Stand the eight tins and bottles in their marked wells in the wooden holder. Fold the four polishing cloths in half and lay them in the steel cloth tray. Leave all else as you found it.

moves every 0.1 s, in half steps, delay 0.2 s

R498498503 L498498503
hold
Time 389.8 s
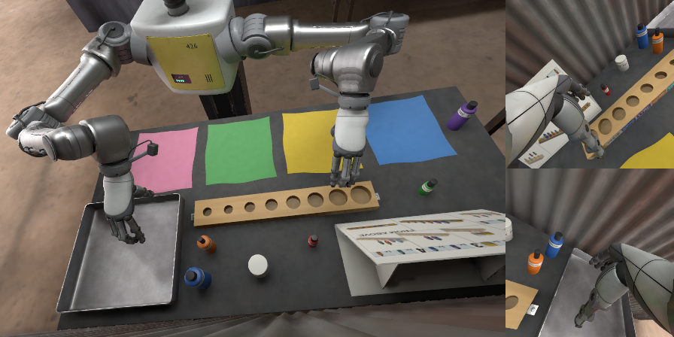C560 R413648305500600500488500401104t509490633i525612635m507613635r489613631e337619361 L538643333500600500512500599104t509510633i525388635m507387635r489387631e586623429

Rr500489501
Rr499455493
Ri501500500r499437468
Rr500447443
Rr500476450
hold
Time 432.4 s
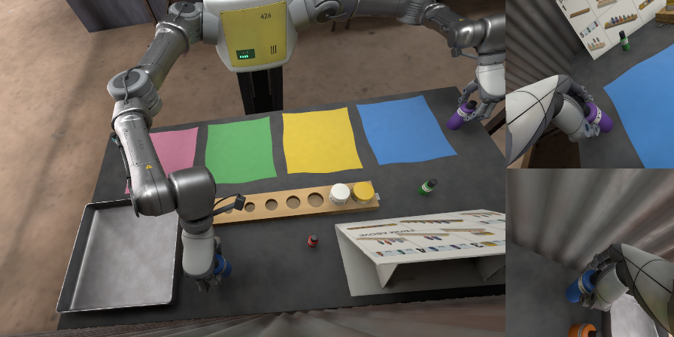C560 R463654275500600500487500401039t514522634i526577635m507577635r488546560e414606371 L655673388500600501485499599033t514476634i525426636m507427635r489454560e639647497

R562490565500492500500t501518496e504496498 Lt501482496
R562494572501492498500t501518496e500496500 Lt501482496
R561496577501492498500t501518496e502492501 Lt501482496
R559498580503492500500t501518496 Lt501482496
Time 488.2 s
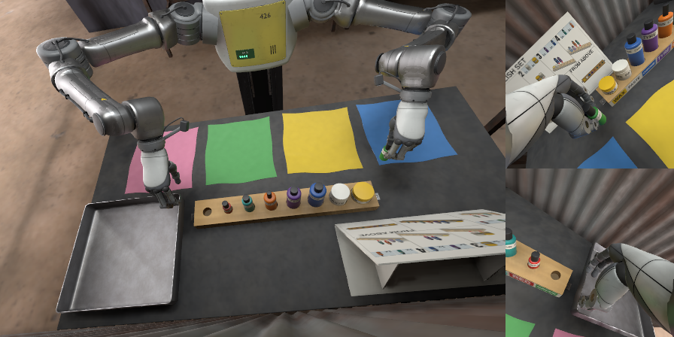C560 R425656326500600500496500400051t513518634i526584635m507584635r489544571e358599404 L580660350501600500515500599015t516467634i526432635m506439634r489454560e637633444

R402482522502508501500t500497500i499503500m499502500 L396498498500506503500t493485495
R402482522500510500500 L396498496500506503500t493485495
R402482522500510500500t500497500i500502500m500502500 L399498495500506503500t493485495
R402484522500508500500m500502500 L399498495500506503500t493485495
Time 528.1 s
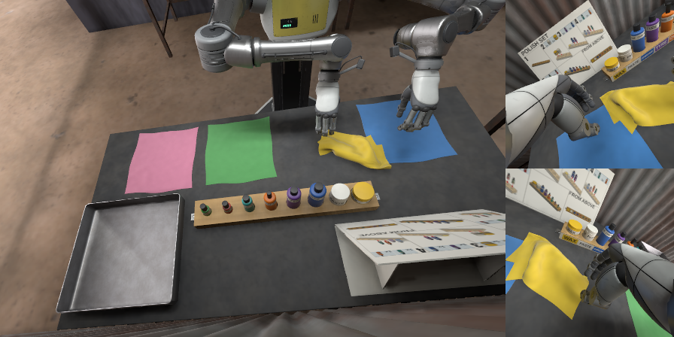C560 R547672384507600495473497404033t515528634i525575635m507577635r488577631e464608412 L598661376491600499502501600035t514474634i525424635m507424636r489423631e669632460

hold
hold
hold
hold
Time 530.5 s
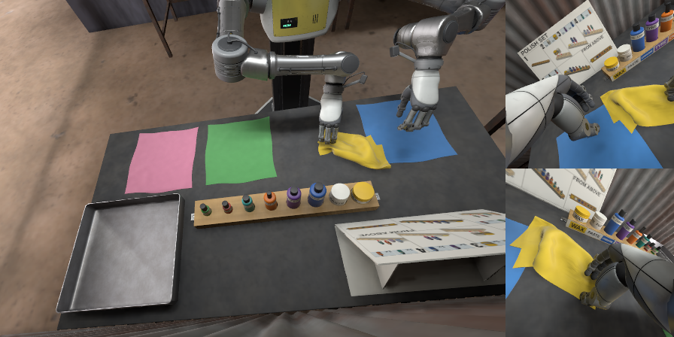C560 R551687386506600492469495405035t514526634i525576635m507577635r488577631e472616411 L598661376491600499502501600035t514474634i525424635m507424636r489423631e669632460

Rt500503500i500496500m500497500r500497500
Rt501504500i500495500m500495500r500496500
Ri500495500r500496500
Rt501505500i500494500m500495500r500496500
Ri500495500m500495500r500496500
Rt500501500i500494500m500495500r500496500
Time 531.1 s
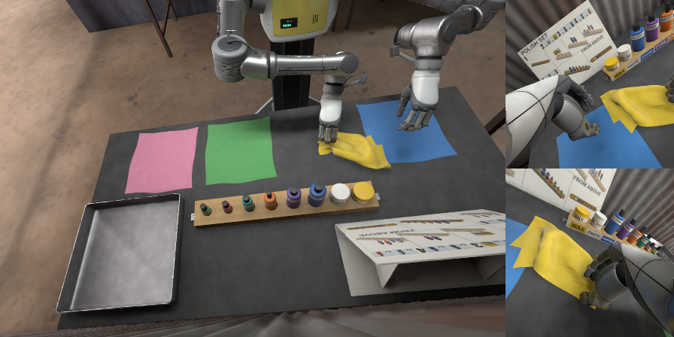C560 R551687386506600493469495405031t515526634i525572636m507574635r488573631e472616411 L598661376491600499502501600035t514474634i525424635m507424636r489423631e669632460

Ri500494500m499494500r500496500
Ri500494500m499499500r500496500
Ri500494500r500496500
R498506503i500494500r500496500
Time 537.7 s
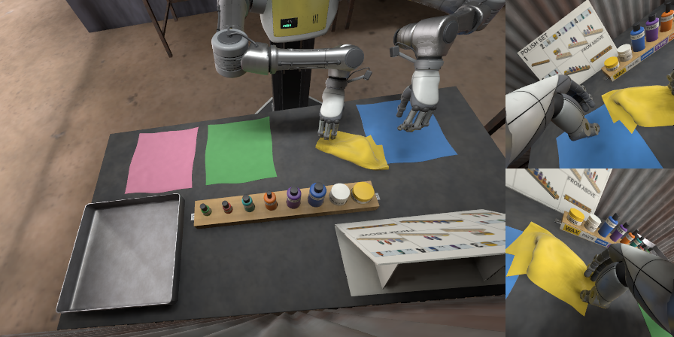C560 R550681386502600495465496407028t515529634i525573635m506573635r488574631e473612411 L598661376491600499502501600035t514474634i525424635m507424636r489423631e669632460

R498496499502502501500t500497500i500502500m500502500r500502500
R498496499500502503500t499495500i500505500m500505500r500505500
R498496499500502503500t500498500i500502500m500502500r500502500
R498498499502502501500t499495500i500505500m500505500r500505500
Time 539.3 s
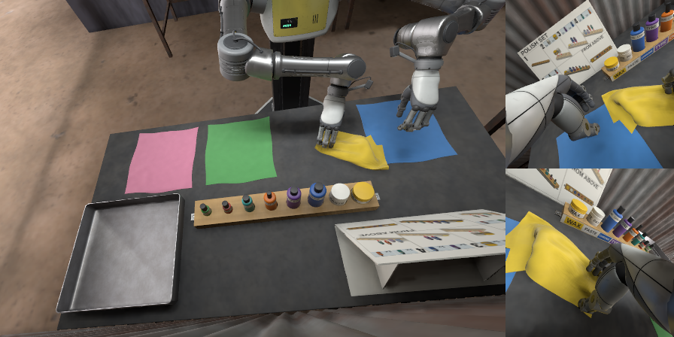C560 R550687385499600497462497408059t512513634i525589635m506589635r488589631e476616411 L598661376491600499502501600035t514474634i525424635m507424636r489423631e669632460

hold
Rt501504500i500497500m500497500r500497500
Rt501505500i500495500m500495500r500495500
hold
Rt501505500i500495500m500495500r500495500
Ri500495500m500495500r500495500
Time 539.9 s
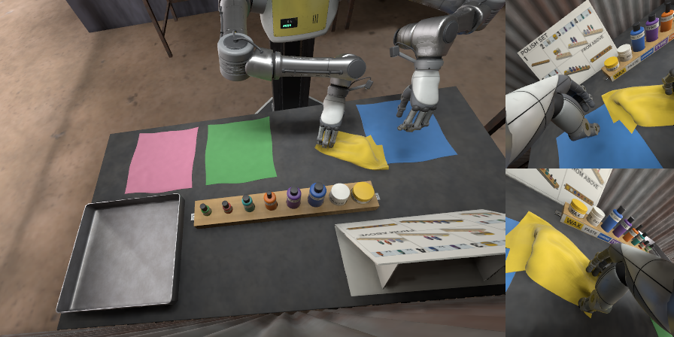C560 R550687384499600497462497408055t513515634i525586635m506587635r488586631e476616411 L598661376491600499502501600035t514474634i525424635m507424636r489423631e669632460

Rt501504500m500495500r500495500
Rt501504500i500495500m500495500r500495500
Rt501504500i500496500m500495500r500495500
Rt501504500i500496500m500495500r500495500
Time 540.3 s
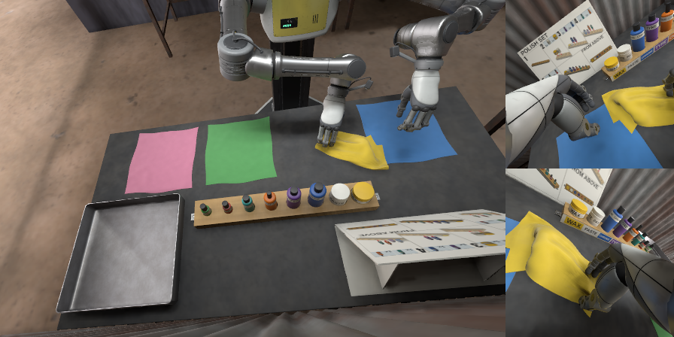C560 R550687384499600497462497408047t513518634i525580635m506583635r488580631e476616411 L598661376491600499502501600035t514474634i525424635m507424636r489423631e669632460

Rt501505500i500496500m500495500r500495500
Ri500496500m500496500r500495500
Rt501505500i500496500m500495500r500495500
R497502500t501506500i500496500m500495500r500495500
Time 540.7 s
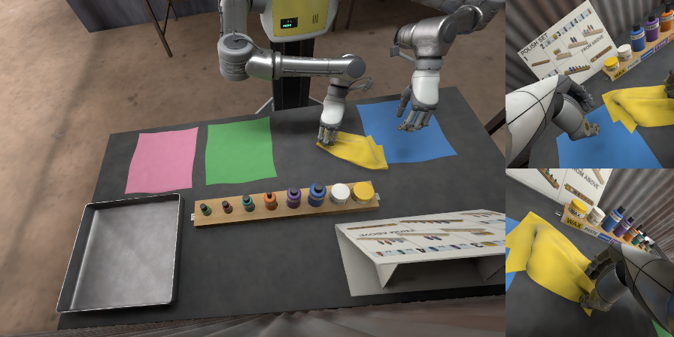C560 R550687385499600497462497407040t514520634i525576635m506577635r488573631e476616411 L598661376491600499502501600035t514474634i525424635m507424636r489423631e669632460

Rt501506500i500496500r500495500
Rt501507500i500495500m500495500r500495500
Rt501508499i500495500m500495500r500495500
Rt501503499i500495500m500495500r500495500
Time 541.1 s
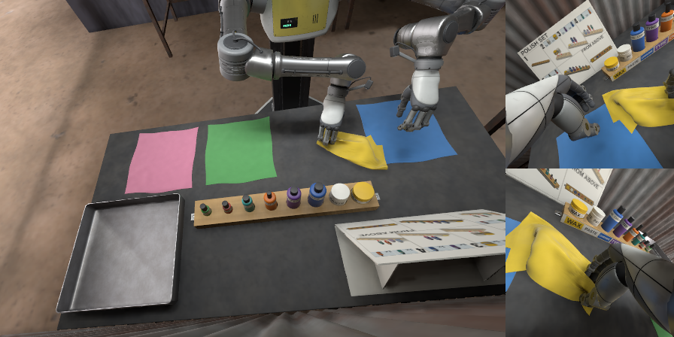C560 R550687385499600497462497407034t514523635i525571635m506573635r488567631e476616411 L598661376491600499502501600035t514474634i525424635m507424636r489423631e669632460

Ri500495500m500495500r500495500
Ri499494500m500495500r500495500
Ri499494500m500495500r500495500
Ri500493499m500495500r500495500
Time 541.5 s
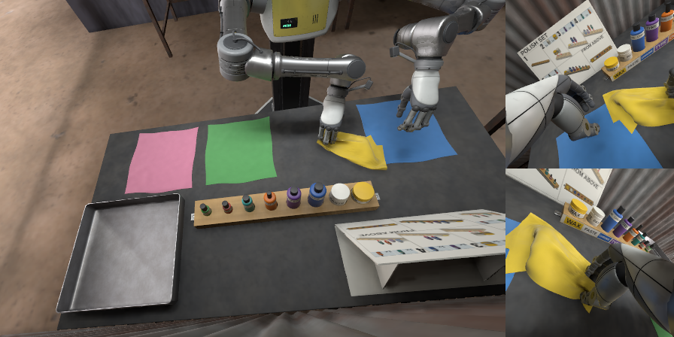C560 R550687384499600497462497408025t515526634i525566636m506568635r488561631e476616411 L598661376491600499502501600035t514474634i525424635m507424636r489423631e669632460

Ri500492499m500495500r500495500
Ri500493499m500495500r500495500
Ri500494500m500495500r500496500
Ri500494499m500495500
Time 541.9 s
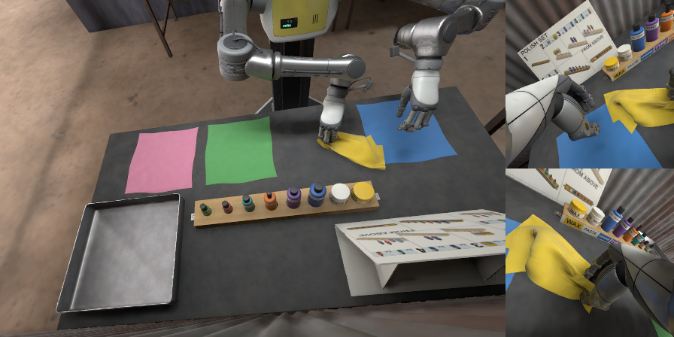C560 R550687384499600497462497408019t515526634i525559636m506562635r488554631e476616411 L598661376491600499502501600035t514474634i525424635m507424636r489423631e669632460

Ri500494499m500496500
Rm500496500
Ri499497499m500496500
hold
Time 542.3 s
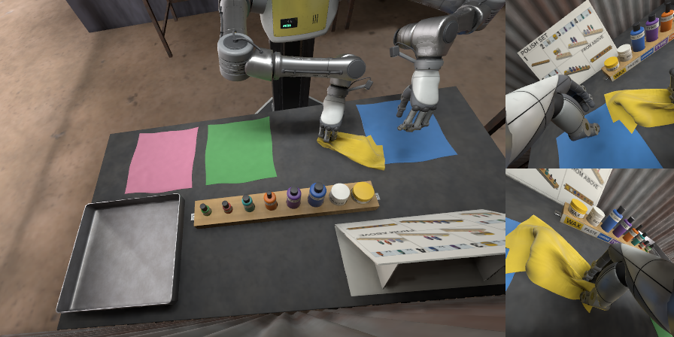C560 R550687384499600497462497408013t515526634i526553635m506556635r488551631e476616411 L598661376491600499502501600035t514474634i525424635m507424636r489423631e669632460

Rm500496501
Rt501510499i499497499m500501500
Rt502516498i498494498m500499499
Rt502521495i497491496m500498498
Rt501516496m500496499
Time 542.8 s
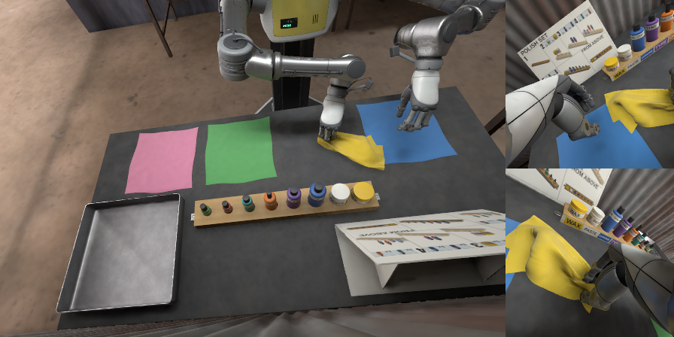C560 R550687384499600497462497408010t515526634i525551635m506552635r488551631e476616411 L598661376491600499502501600035t514474634i525424635m507424636r489423631e669632460

Rt501514496
Rt501514496
Rt501514496m500495498
Rt501514496
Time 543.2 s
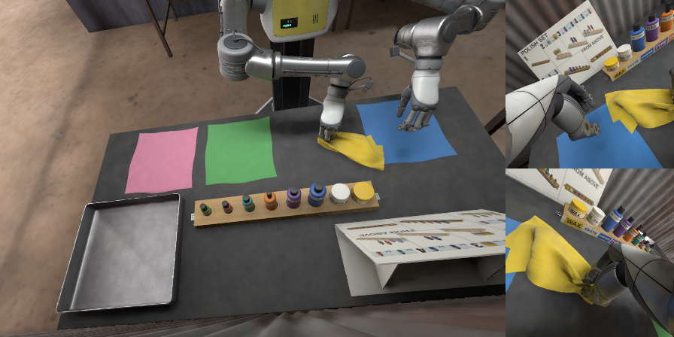C560 R550687384499600497462497408000t516536633i523550634m507553635r488551631e476616411 L598661376491600499502501600035t514474634i525424635m507424636r489423631e669632460

Rt501514496
Rt501514496m499495498
Rt501514496
Rt501514495
Rt501514495
Rt501514496
R498500503t501514496
R498494503t501514496
R495488504t501514496
R495484504t501514495
R497482505t501514495
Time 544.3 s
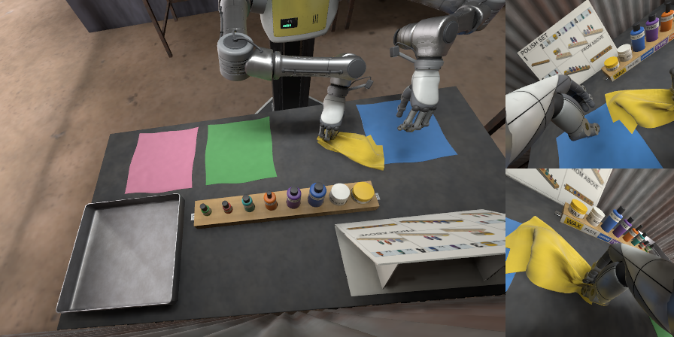C560 R550686385499600497462497407000t516536633i523551634m507553635r488551631e476615411 L598661376491600499502501600035t514474634i525424635m507424636r489423631e669632460

R494482505t501514495
R489482505500498500500t501514496
R485484507500494500500t501514496
R479488510503492500500t501514496
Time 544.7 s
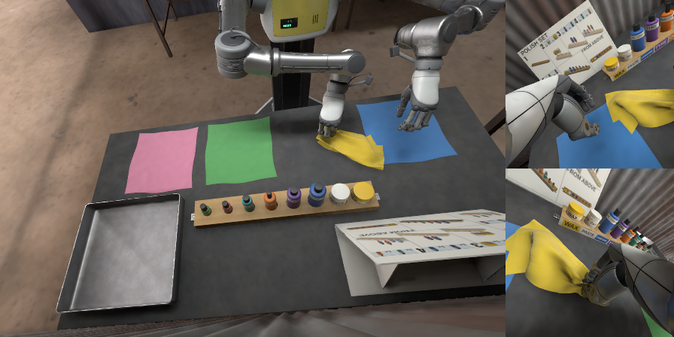C560 R549683385499600497462497407000t516536633i523551634m506552635r488551631e475613411 L598661376491600499502501600035t514474634i525424635m507424636r489423631e669632460

R474490509503490500500t501514495
R473492511503488500500t501514495
R473492511503490500500t501514495
R473492511502490501500t501514496
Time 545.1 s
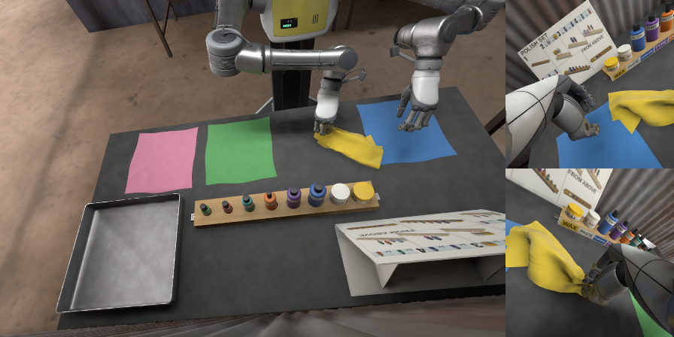C560 R545681387500600498469498405000t516536633i523551634m507552635r488551631e469611411 L598661376491600499502501600035t514474634i525424635m507424636r489423631e669632460

R475492512500490500500t501514496
R476492510501490498500t501514496
R478494507503490500500t501514495
R484496506t501514495
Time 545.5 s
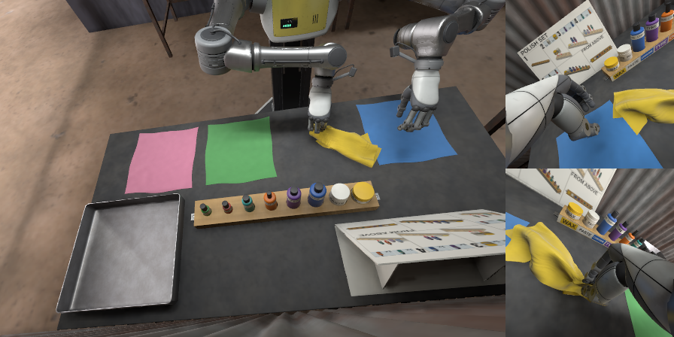C560 R539679389500600499476499403000t516536633i523551634m507552635r488551631e462609412 L598661376491600499502501600035t514474634i525424635m507424636r489423631e669632460

R489496505500496500500t501514495
R495498504500498500500t501514496
Rt501514496
Rt501514496
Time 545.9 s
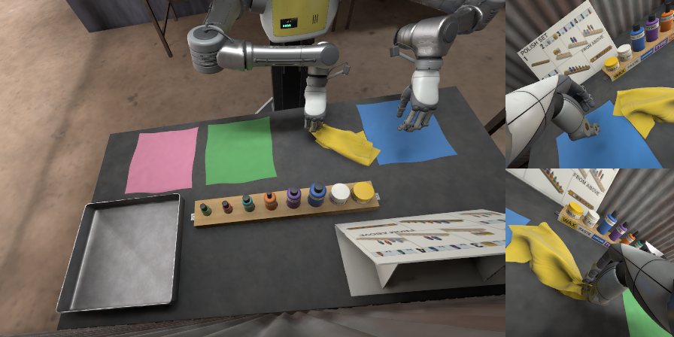C560 R537679390500600500481500402000t516536633i523551634m506552635r488551631e457608413 L598661376491600499502501600035t514474634i525424635m507424636r489423631e669632460

R499498502t501514495
Rt501514495
R496498502t501514495
R494498501500498500500t501514495
R488500499500494500500t501514496 L496498502498500499500t500502500i500499500m500499500r500499500
R481500499500490500500t501514496 L493498503
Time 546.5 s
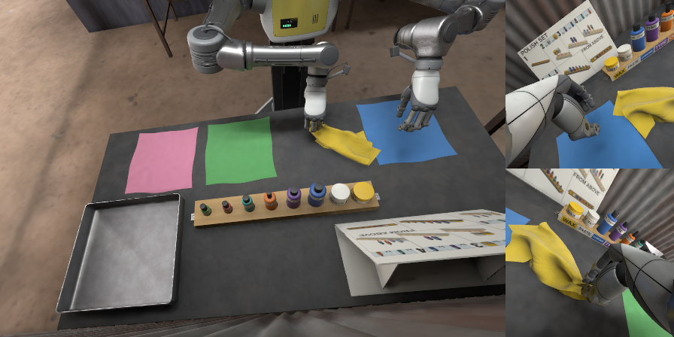C560 R536679390500600500481500402000t516536633i523551634m507552635r488551631e457608413 L598661376491600499502501600035t514474634i525424635m507424636r489423631e669632460

R477500498500490497500t501515496 L489500505t500503500i500498500m500498500r500498500
R476500500500488497500t501514495 L483502507500498497500r500498500
R474500499500488500500t501514495m499495497 L477506508500496497500t500502500i500498500m500498500r500497500
R475500497500486500500t501514495 L473508511500496497500
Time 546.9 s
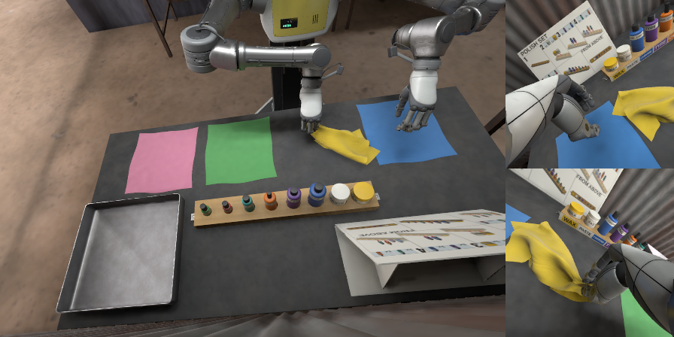C560 R533679389500600500487500401000t516537634i523551635m507553635r488551631e452608414 L597661377492600499502502600038t514477634i525422635m507422636r489422631e668632459

R475500497500486500500t501514496 L470510511499496494500t500502500i500497500m500497500r500498500
R474500499500488500500t501514496m500495498 L468510512499496494500t500502500
R475500497500488500500t501514496 L466508513499496494500t500503500r500498500
R477500498500488497500t501514496 L469508513i500499500m500498500r500498500
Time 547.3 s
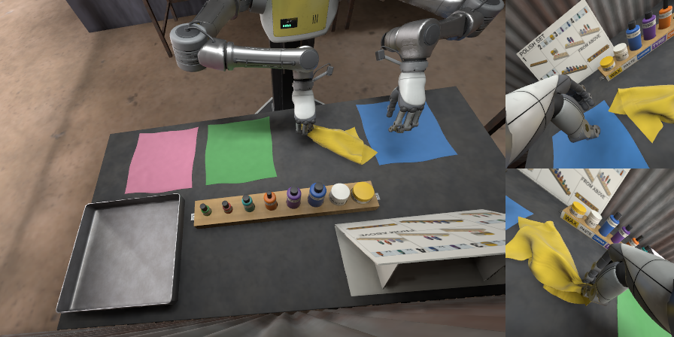C560 R528680388500600500498500400000t516537633i523551635m506552635r488551631e444607416 L591664378495600498498502600043t514478634i525419636m507419636r489419631e665634456

R481500499500490497500t501514495 L469510513500496497500t500503500i500498500m500498500r500497500
R487498501500494500500t501514495 L469510513500496497500
R493498500t501514495 L472510512501496496500e479504478
R497498500500498500500t501515495 L477508508499496494500
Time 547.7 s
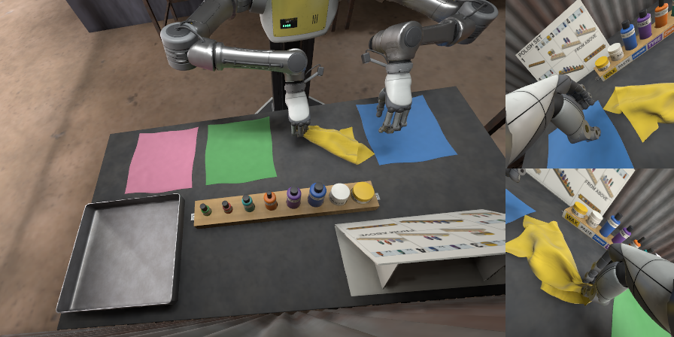C560 R524680387501600500506500400000t516537633i523551635m506552635r488551631e437607418 L585666381497600497496503600048t513481634i525417636m507417636r488416631e661637452

Rt501515495 L481504506
Rt501515495 L487502505
Rt501515495 L491502506
Rt501515495
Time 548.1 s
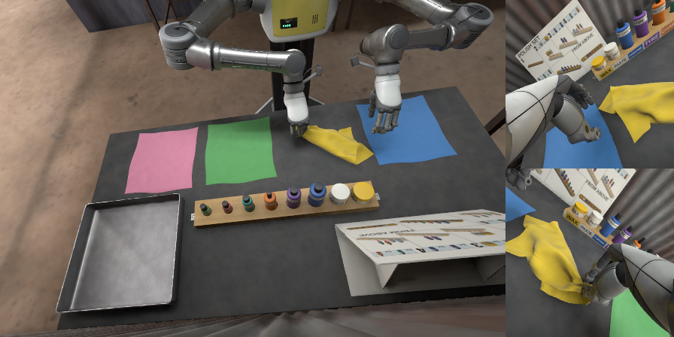C560 R523680387500600500507500400000t516537633i523551635m506552635r488551631e436607419 L580668382500600497494503600049t513482634i525417636m507417636r488416631e657638448

Rt501515495
Rt501515495
Rt501515495
Rt501515495
Rt501515495
R500498503t501515495
Rt501515495
Rt501515495
Rt501515495
Rt501515495
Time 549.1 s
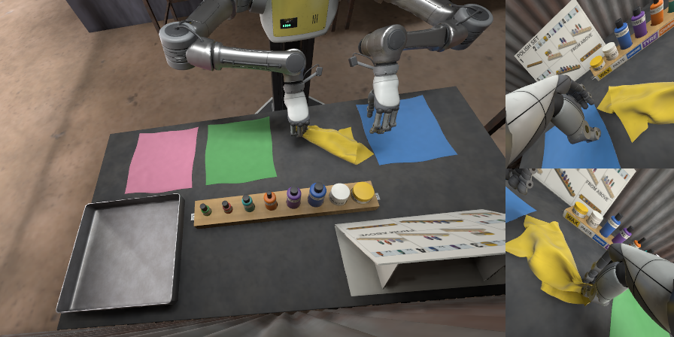C560 R523680387500600500507500400000t516537633i523551635m506552635r488551631e437607419 L580668382500600497494503600049t513482634i525417636m507417636r488416631e657638447

Rt501515495
R500494503t501515495
R500488503500498500500t501515495
R502480501t501515495
R503474502500496500500t501515495
R503470502500494500500t501515495
R503468502500494500500t501515495
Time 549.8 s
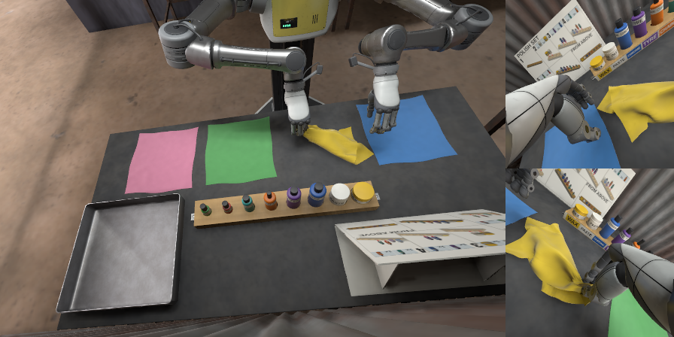C560 R524678387500600500508500400000t516537633i523551635m506552635r488551631e436606419 L580668382500600497494503600049t513482634i525417636m507417636r488416631e657638447

R503466502500496500500t501515495
R505466503500496500500t501515495
R505468503500494500500t501515495
R503470502t501515495
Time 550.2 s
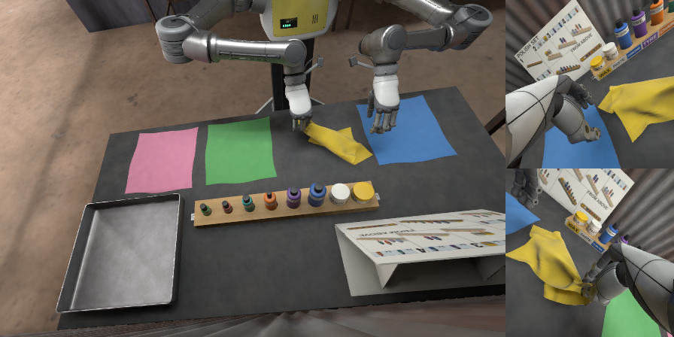C560 R525671387500600500512500401000t516537633i523551635m506552635r488551631e436602420 L580668382500600497494503600049t513482634i525417636m507417636r488416631e657638447

R502478501500496500500t501515495
R500486503t501515495
Rt501515495
Rt501515495
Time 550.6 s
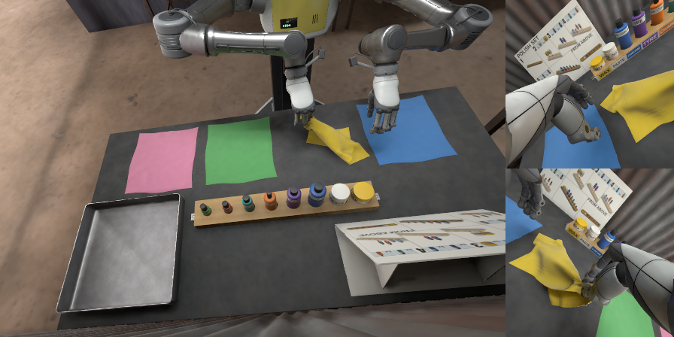C560 R526665388500600500515500401000t516537633i523551635m506552635r488551631e436599421 L580668382500600497494503600049t513482634i525417636m507417636r488416631e657638447

R499498502t501515495
Rt501515495
Rt501515495 Lr500501500
Rt501515495 L495500504
Rt501515495 L488504506t500499500i500501500m500501500
Rt501515495 L479512510498502499500
Rt501515495 L470518511498504499500r500501500
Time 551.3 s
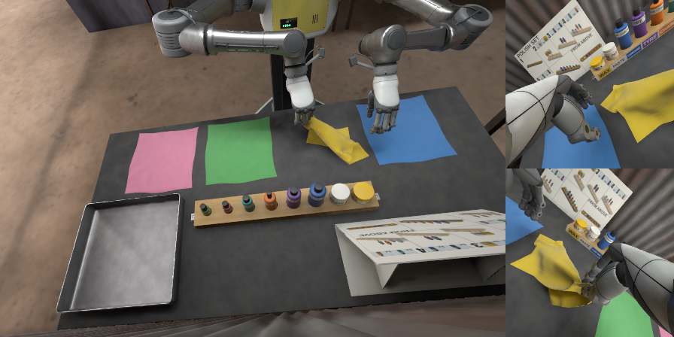C560 R526665388500600500515500401000t516537633i523551635m506552635r488551631e436599421 L579668383500600497494503600049t513482634i525417636m507417636r488416631e657638447

Rt501515495 L465520512498506499500t500499500
Rt501515495 L464520514500506500500t500499500i500501500m500501500
Rt501515495 L463520515499506502500
Rt501515495 L464522516497504500500
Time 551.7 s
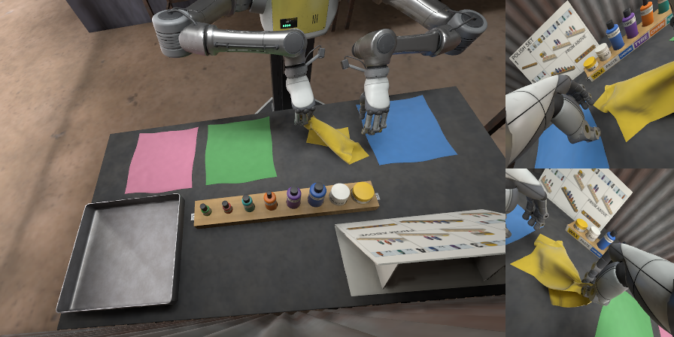C560 R526665388500600500515500401000t516537633i523551635m506552635r488551631e436599421 L574672384501600496496504600048t513481634i525418636m507417636r488417631e653642445

Rt501515495 L466522513498504499500
Rt501515495 L470522511500504500500
Rt501515495 L480524508500504500500
Rt501515495 L489524505
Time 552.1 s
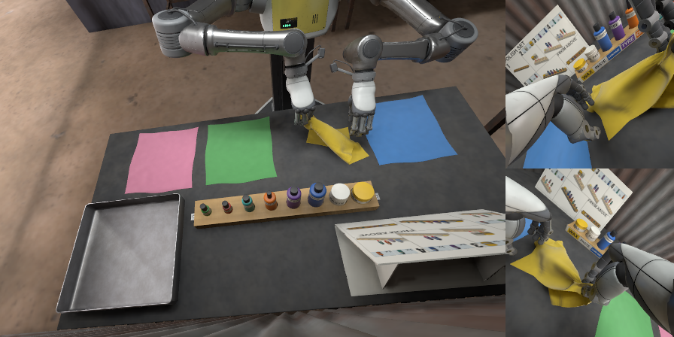C560 R526665388500600500515500401000t516537633i523551635m506552635r488551631e436599421 L566677387501600495500505600046t513481634i525418636m507418636r489417631e649647443

Rt501515495 L495524504
Rt501515495 L498522503
Rt501515495 L500518503e502506504
Rt501515495 L500514503
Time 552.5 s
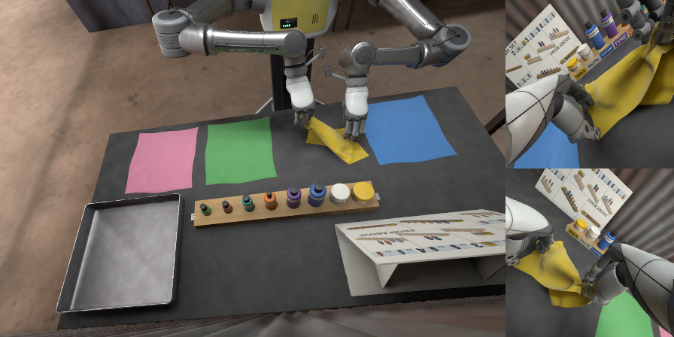C560 R526665388500600500515500401000t516537633i523551635m506552635r488551631e436599421 L563683388501600495502505600046t513481634i525418636m507418636r489417631e647650443

Rt501515495 L499512502
Rt501515495 L499510502
Rt501515495 L500506503
Rt501515495 L500504503i499499500
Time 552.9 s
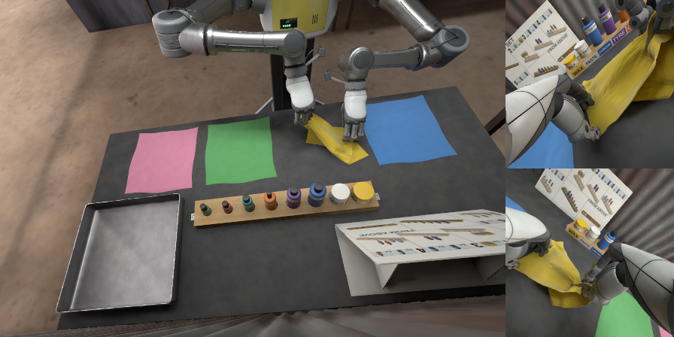C560 R526665388500600500515500401000t516537633i523551635m506552635r488551631e436599421 L563686388500600495502505600046t513481634i525419636m507418636r489417631e647652444

Rt501515495
Rt501515495
Rt501515495
Rt501515495
Rt501515495
Rt501515495 L502502501500500500500
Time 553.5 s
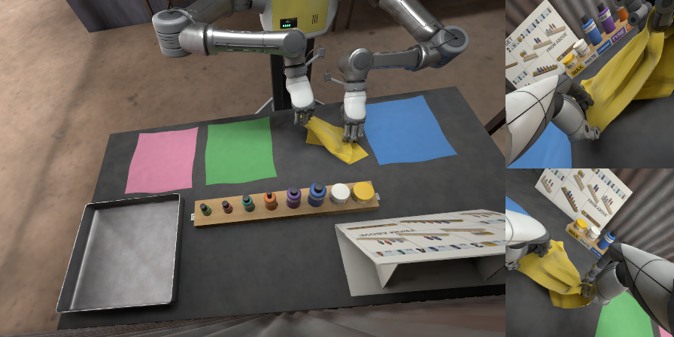C560 R526665388500600500515500401000t516537633i523551635m506552635r488551631e436599421 L563687388500600495502505600046t514480634i524418635m507419636r489417631e647652444

Rt501515495 L500502500504500501500
Rt501515495 L500502500509500501500i501500500
Rt501515495
Rt501515495
Rt501515495 Lt500499500i500501500m500501500r500501500
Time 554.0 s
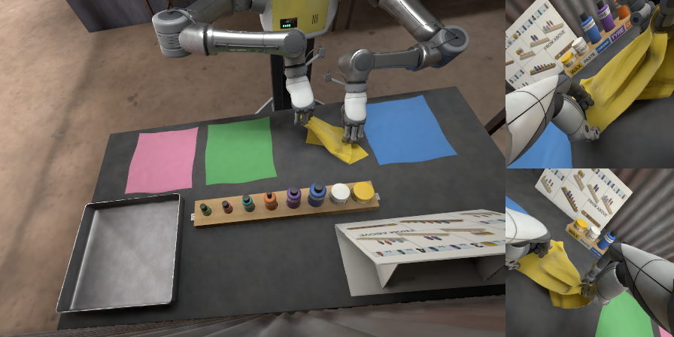C560 R526665388500600500515500401000t516537633i523551635m506552635r488551631e436599421 L563687388500600499502501600046t514480634i525418635m507419636r489417631e647652443

Rt501515495 Lt501496500i500504500m500505500r500505500
Rt501515495 Lt501495500i500505500m500506500
Rt501515495 Lm500506500r500505500
Rt501515495 Lt501496500i500505500m500506500r500505500
Rt501515495 Lt501496500i500505500m500506500r500505500
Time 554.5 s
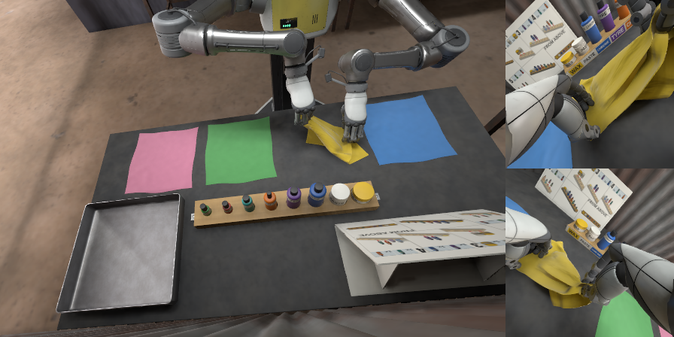C560 R526665388500600500515500401000t516537633i523551635m506552635r488551631e436599421 L563687388500600499502501600040t514477634i525421635m507423636r489421631e647652443

Rt501515495 Li500505500m500506500r500505500
Rt501515495 Lt501496500i500506500m500506500r500505500
Rt501515495 Lt501496500i500505500m500506500r500505500
Rt501515495 Lt501495500i500506500m500506499r500505500
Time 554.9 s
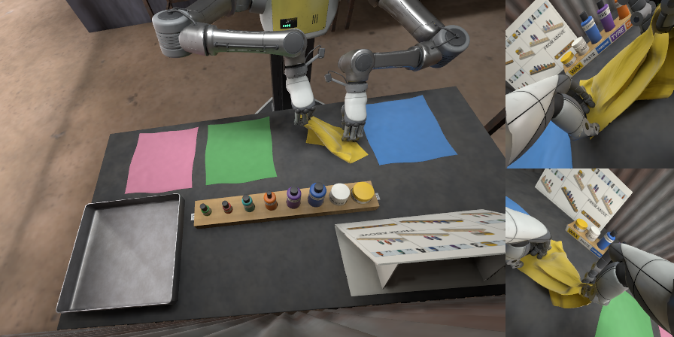C560 R526665388500600500515500401000t516537633i523551635m506552635r488551631e436599421 L563687388500600499502501600030t515473634i525425636m507430636r489427631e647652443

Rt501515495 Lt501495500i500506500m500507499r500505500
Rt501515495 Lt501495500i500506500m500506500r500505500
Rt501515495 Lt501495500i500506500m500505500r500505500
Rt501515495 Lt501494500i500506500m500505500r500506500
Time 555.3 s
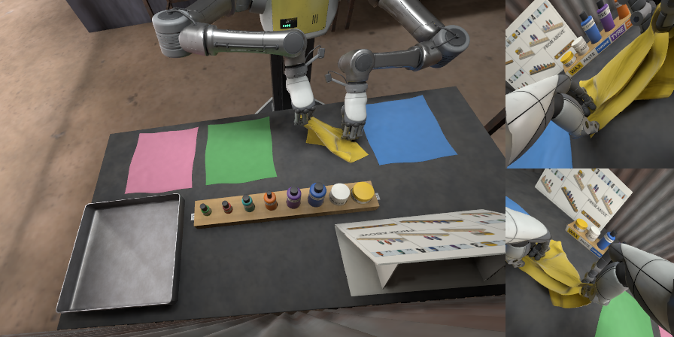C560 R526665388500600500515500401000t516537633i523551635m506552635r488551631e436599421 L563687388500600499502501600020t515470634i525432636m507436635r489433632e647652443

Rt501515495 Lt501493500i500506500m500506500r500506500
Rt501515495 Lt501494500i500506500m500505500r500506500
Rt501515495 Lt501497499i500507500m500506500r500506500
Rt501515495 Li500507499r500506500
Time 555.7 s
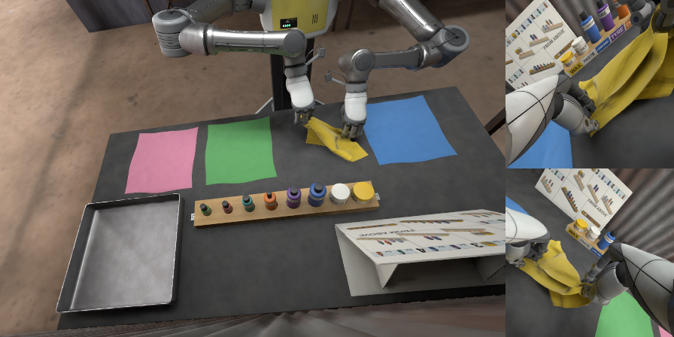C560 R526665388500600500515500401000t516537633i523551635m506552635r488551631e436599421 L563687388500600500502500600011t515468635i525439636m507443636r489440632e647652443

Rt501515495 Lt501492499i499505499m499501500
Rt501515495 Lt502485497i498504498m499501499
Rt501515495 Lt503478494i498506497m499503497
Rt501515495 Lt503476492i498508496m500505497
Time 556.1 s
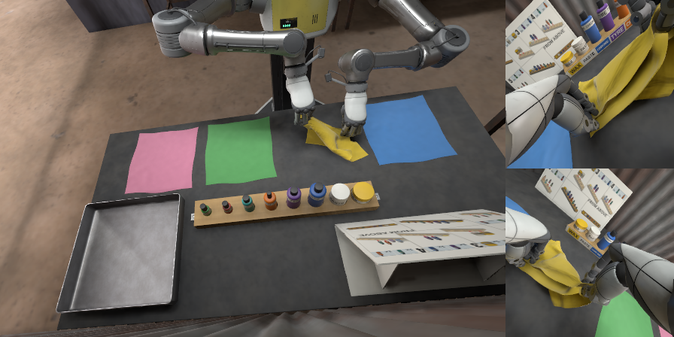C560 R526665388500600500515500401000t516537633i523551635m506552635r488551631e436599421 L563687388500600500502500600005t515468635i525447635m507448636r489447632e647652443

Rt501515495 Lt502480493
Rt501515495 Lt502481494
Rt501515495 Lt502481493
Rt501515495 Lt502481493
Rt501515495 Lt502481493
Rt501515495 Lt502481493
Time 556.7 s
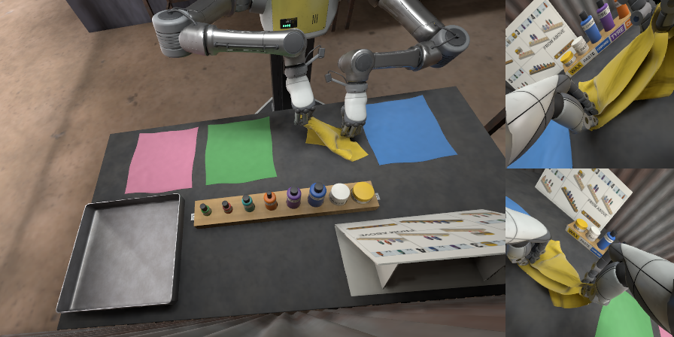C560 R526665388500600500515500401000t516537633i523551635m506552635r488551631e436599421 L563687388500600499502501600000t517461634i525446635m507447635r489448632e647652443

Rt501515495 Lt502481493
Rt501515495 Lt502481493
Rt501515495 Lt502481493
Rt501515495 Lt502481493
Rt501515495 L500498500t502481493
Rt501515495 L502494501t502481493
Rt501515495 L502490501t502481493
Rt501515495 L500484503t502481493
Rt501515495 L500480503t502481493
Rt501515495 L502480501t502481493
Rt501515495 L502482501t502481493
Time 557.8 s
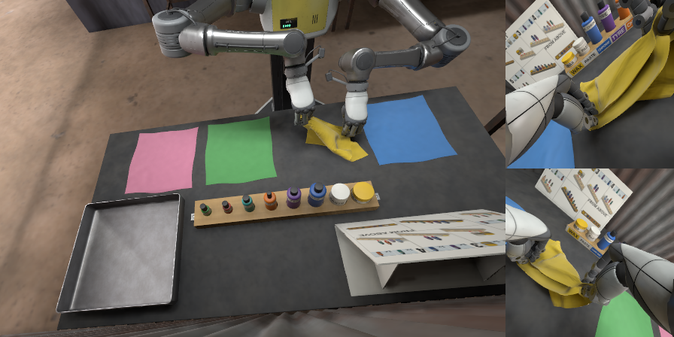C560 R526665388500600500515500401000t516537633i523551635m506552635r488551631e436599421 L563686388500600499502501600000t517461634i525446635m507447635r489448632e647651443

Rt501515495 L503482502t502481493
Rt501515495 L502484504t502481493
Rt501515495 L500488503t502481493
Rt501515495 Lt502481493
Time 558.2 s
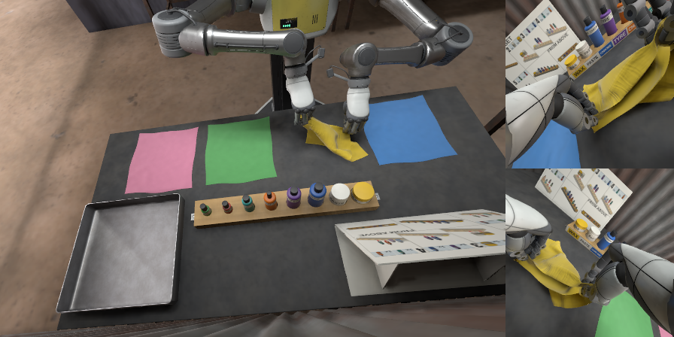C560 R526665388500600500515500401000t516537633i523551635m506552635r488551631e436599421 L564682388500600499502501600000t517461634i525446635m507447635r489448632e648649443

Rt501515495 Lt502481493
Rt501515495 Lt502481493
Rt501515495 Lt502481493
Rt501515495 Lt502482493
Rt501515495 Lt502482493
Rt501515495 Lt502482493
Rt501515495 Lt502482494
Rt501515495 Lt502482494
R499498502t501515495 L502494501t502482494
R497496500t501515495 L502488501500498500500t502482494
